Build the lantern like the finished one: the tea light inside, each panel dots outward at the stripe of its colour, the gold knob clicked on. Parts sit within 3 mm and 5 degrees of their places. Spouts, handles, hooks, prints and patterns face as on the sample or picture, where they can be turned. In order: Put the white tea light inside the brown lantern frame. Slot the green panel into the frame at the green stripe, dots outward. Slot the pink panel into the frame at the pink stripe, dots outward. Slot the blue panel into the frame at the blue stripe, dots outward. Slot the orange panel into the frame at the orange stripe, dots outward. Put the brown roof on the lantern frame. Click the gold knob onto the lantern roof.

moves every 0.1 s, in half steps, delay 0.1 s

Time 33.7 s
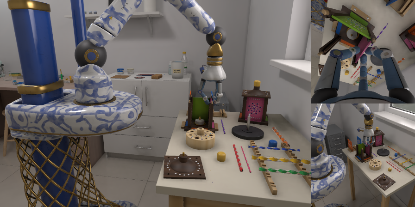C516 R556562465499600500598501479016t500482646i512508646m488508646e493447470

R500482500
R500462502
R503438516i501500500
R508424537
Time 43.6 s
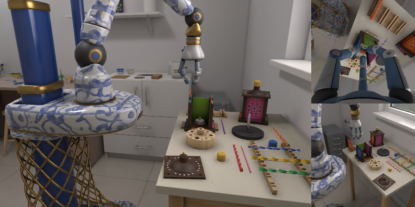C516 R539543485499600500597501476022t500481646i516510646m483509646e471435472

R513520618502504500500
R513546595
R509554561
R505550532502500498500
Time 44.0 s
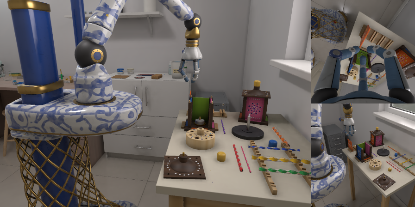C516 R541548508499600500597501474022t500481646i516510646m483509646e476439482

R502532510
hold
R500502498
hold
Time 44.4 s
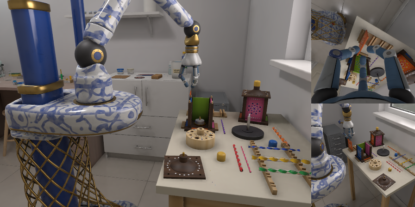C516 R542554510500600500597500474022t500481646i516510646m483509646e479442486

hold
R499508496499498496500
R501520494496492493500
R501532494496492493500
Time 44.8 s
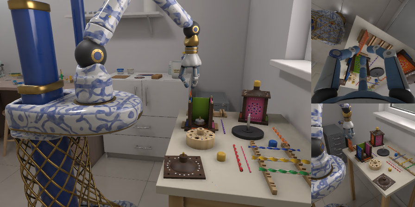C516 R542554510501600500597499475022t500481646i516510646m483509646e479442486

R503542495t500501500
R502538498t500505500i496498500m503498500
R502526500
R500514500t500505500i496498500m504498500
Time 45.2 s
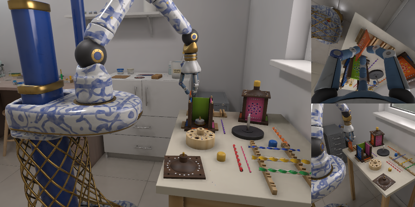C516 R542563509504600499597495478018t500484646i515509646m484509646e481444488

Rt500505500i496498500m504498500
Rt500505500i496498500m504498500
Rt500505500i496497500m504498500
Rt500499500i498498500m504498500
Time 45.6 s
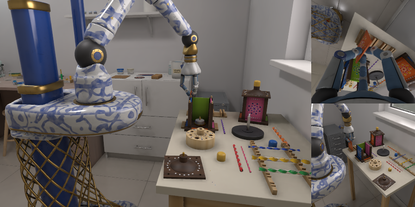C516 R542564509505600499597495478010t500489647i511507647m488507647e482445488

Ri500499500m505497500
Ri501500499
Rm505496499
Rt500504498i496498498m504497497
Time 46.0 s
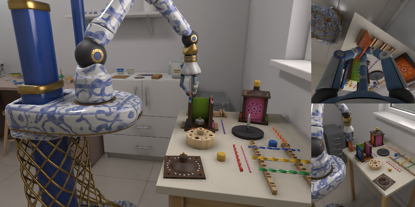C516 R542564509505600499597495478007t500487647i511506647m492506647e482445488

Rt500512494i486492492m513492491
Rt500519489i477487485m521487483
Rt500521487i477486482m524485480
Rt500520488i478486483m523485481
hold
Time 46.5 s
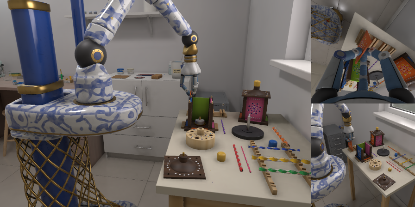C516 R542564509505600499597495478000t500490646i506504645m495504645e482445488

hold
R500482500
R498462498500496500500
R497442497500486500500
R496428493500472500500
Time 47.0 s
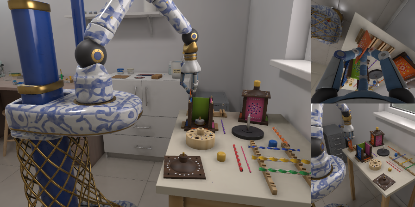C516 R542560509505600499598495479000t500490646i506504644m495504645e480444487

R499414476500450502500
R498406453500434502500
R501410428498424502500
R502420407498418502500
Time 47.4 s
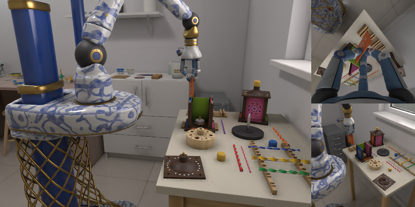C516 R542546505504600500600496505000t500490646i506504644m495504645e474437477

R505436392497416503500
R505452384497418503500
R506470380497418503500
R507484382495420503500
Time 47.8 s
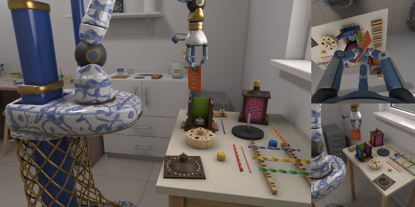C516 R542529483501600502576498565000t500490646i506504644m495504645e468432465

R506502396495430503500
R504516417497444503500
R503524448496460501500
R502524473498474500500
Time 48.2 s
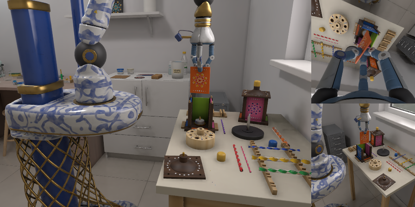C516 R543529461499600501534500594000t500490646i506504644m495504645e469432460

R500516492498486500500
hold
R500500500
hold
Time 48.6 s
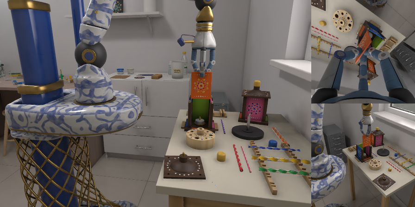C516 R543532458498600500522501597000t500490646i506504644m495504645e470433459

hold
R502504502
R503508503
R503510505498498502500
R503510505
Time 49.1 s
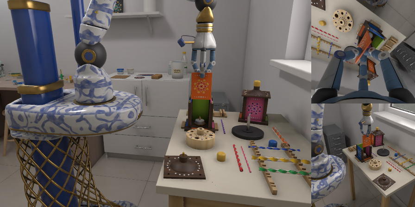C516 R544533458498600499522501597000t500490646i506504644m495504645e471433459

R503510503e510504510
R502510502
R500510500
R500510498
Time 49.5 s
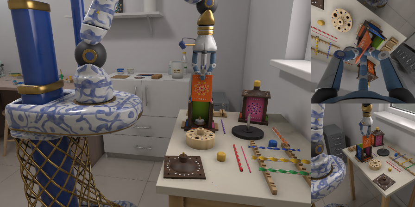C516 R544535459497600499521502598000t500490646i506504644m495504645e473434461

R500510500
R500508500
R500506500
R500504500
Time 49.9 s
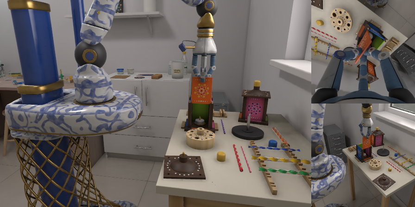C516 R544537459497600499521502598000t500490646i506504644m495504645e474434461

hold
hold
hold
R500516500
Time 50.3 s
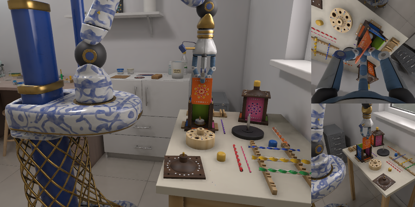C516 R544538459497600499522502598000t500490646i506504644m495504645e474434461

R500536500
R502558500
R502568500
R500572500
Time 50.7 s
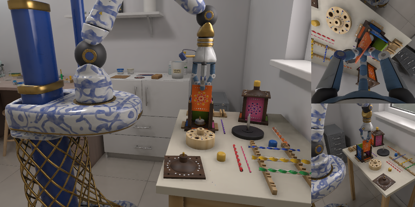C516 R545545459497600499521502598000t500490646i506504644m495504645e478436461

R500566500
R500552500t500520488m522486482
R502536500
R502524500
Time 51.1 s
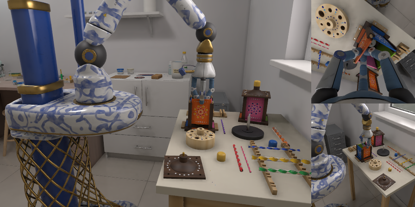C516 R544559458497600499522502598000t500490646i506504644m495504645e485440462

R502518502
R500510502
Rm523486481
hold
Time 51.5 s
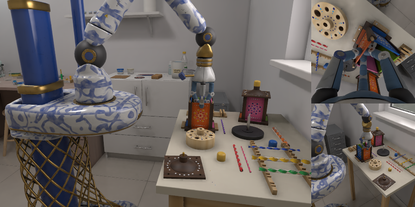C516 R544563458497600499522502598000t500490646i506504644m495504645e488441462

R502500500
Rt500516491i483490488m518489487
R502502500t500505497i494496496m506496496
Rt500499500i501500500m499500500
Rt500499500i501500500m499500500
Rt500499500i501501500m498501500
Rt500498500i501501500m498501500
Rt500495500i505503500m493503500
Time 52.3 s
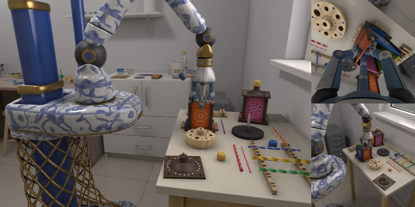C516 R544563458497600499521502598005t500487646i508505645m493505646e488442462

R500500500t500493500i507503501m490504500
Rt500496500i506503501m492503501
R500498500t500499500i504502501m496502501
R500482500m496502502
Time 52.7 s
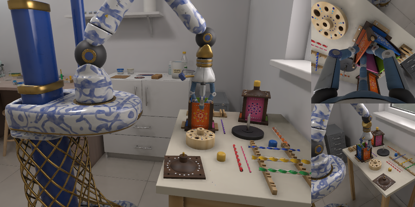C516 R544563458497600499521502598018t500481646i514508646m487508645e488442462

R500464500t500497500i504502500m493503501
R497436497500504502500t500491501i508505501m489506501
R496416491500508500500t500492500m492504500
R490400473500510500500t500495500
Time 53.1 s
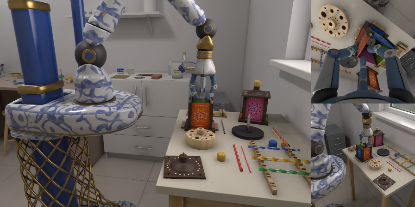C516 R544553458497600499523502597032t500476647i520512647m479512647e484439462

R482400455500512500500i503501500m499501500
R472422426502514500500
R465452403502514500500
R460488392500512500500
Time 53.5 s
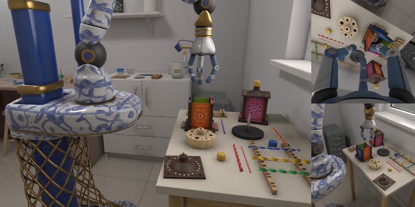C516 R540535446498600500532501595038t500473647i524513647m476514647e471433458

R460518390498512500500
R462540392498512500500
R463552396500514500500
R464560401500514500500e534514476
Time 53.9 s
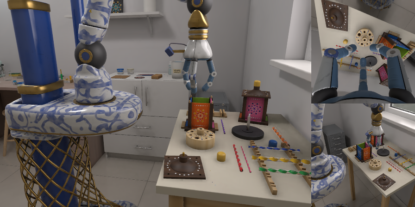C516 R532540424498600500540500592038t500473647i524513647m476514647e468432452

R465566405498512498500
R468574409498512498500
R469578415498512498500
R474576426498512498500
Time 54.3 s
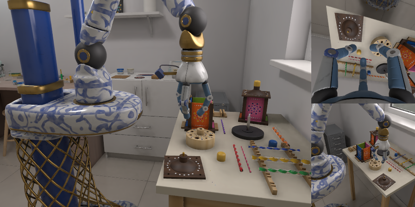C516 R524554404499600501549500587039t500473647i524513647m476514647e477436445

R479570441498510498500
R488556462500508498500
R493538479
R498518492498502500500
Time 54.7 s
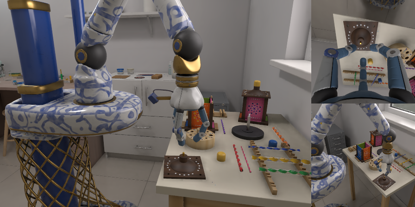C516 R520568393500600501555499584039t500473647i524513647m476514647e485442435

R500506500
hold
hold
R495516497500502500500
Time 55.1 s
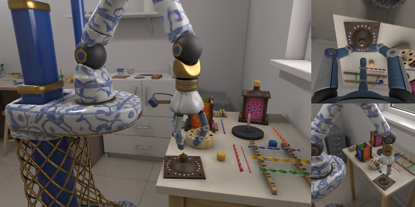C516 R520569393499600500555500584039t500473647i524513647m476514647e486444434

R491532496500504500500
R491544496
R495548497500502498500t500503500i497499500m503498500
R500540498t500505500i495498500m504497500
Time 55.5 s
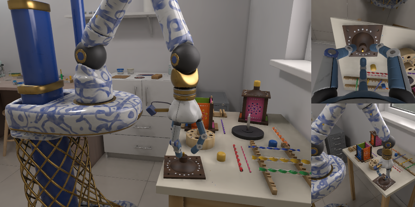C516 R518576392499600500556500583038t500473647i524513647m476514647e489446431

R500526498t500505500i495497500m505497500
Rt500505500i495497500m505497500
R500502500t500505500i495497500m505497500
R500500500t500505500i495497500m505497500
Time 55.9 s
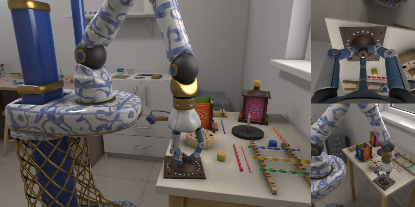C516 R518581392500600500557500582027t500479647i519511647m481511647e491449428

Rt500505500i495497500m505497500
Rt500501499i498499499m502499499
Rt500507496i490494494m510495494
Rt500513493i482490489m517490489
Rt500517491i478487486m521488486
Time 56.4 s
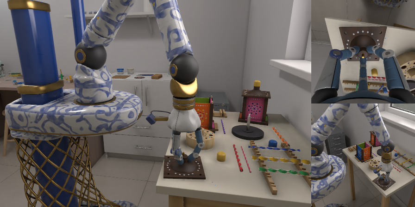C516 R518581392500600500557500582019t500482646i515509647m485509646e491449428

Ri479488487
Rm520489488
R500496500
R500480500t500516492
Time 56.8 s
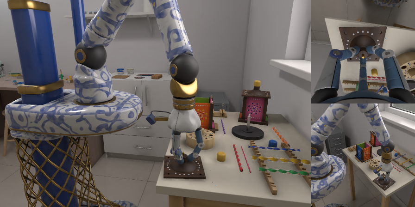C516 R518581392500600500557500582018t500483646i515508646m486508646e491450428

R501460504
R506434519500502500500
R512414538500504500500
R524410562500506502500e460456570
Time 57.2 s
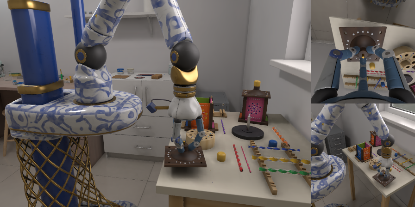C516 R519571394500600500557500582018t500483646i515508646m486508646e487445432

R532416583502506502500e460462572
R540428598e463470565
R541438606500504500500
R545450611500506500500
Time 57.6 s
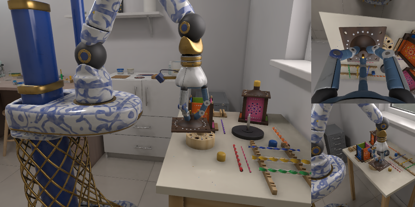C516 R527554412500600500560500580018t500483646i515508646m486508646e478437447

R546458615502506502500
R548464616502506502500
R548470616502506500500
R548478618502506500500
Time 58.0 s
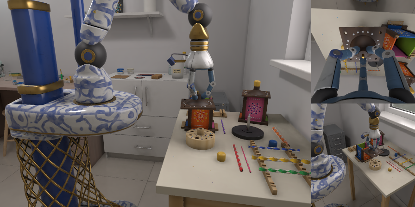C516 R535547433500600499563501577018t500483646i515508646m486508646e474434456

R546486619502504500500
R544498609500504500500
R539506596500504500500e527518541
R527516566502504500500
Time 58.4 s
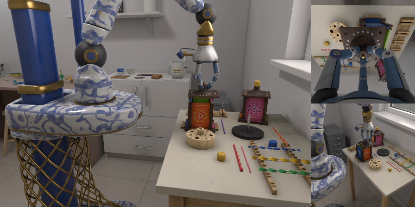C516 R546544460499600498567502575018t500483646i515508646m486508646e477435464

R516522537
R507516515
hold
hold
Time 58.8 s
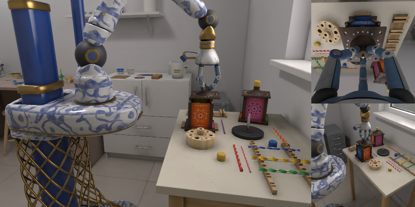C516 R549547467499600499568501574018t500483646i515508646m486508646e481438468

hold
hold
R498498498
R494500499
R492502500
